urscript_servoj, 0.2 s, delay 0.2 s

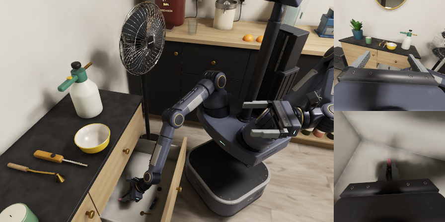R joints -10 107 2 35 81 -38 108, 715 -50 31, 65 -26 -71, -37 -93 0, 11. L joints 16 -33 -17 124 65 62 82, 336 266 678, 82 -57 -7, -56 -82 5, 110. Torso joints 284. Camera 797 553 1110, -38 -66 -64, -87 50 0
servoj([-0.1806, 1.8618, 0.0330, 0.6083, 1.4174, -0.6687, 1.8866]) # right
rq_move(229) # right
servoj([0.2750, -0.5838, -0.2956, 2.1724, 1.1320, 1.0791, 1.4267]) # left
rq_move(0) # left
set_torso([0.284])

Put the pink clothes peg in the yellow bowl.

servoj([-0.2608, 1.5938, 0.0284, 0.9710, 1.3999, -0.7220, 1.9820]) # right
rq_move(255) # right
servoj([0.2745, -0.5837, -0.2975, 2.1744, 1.1323, 1.0791, 1.4239]) # left
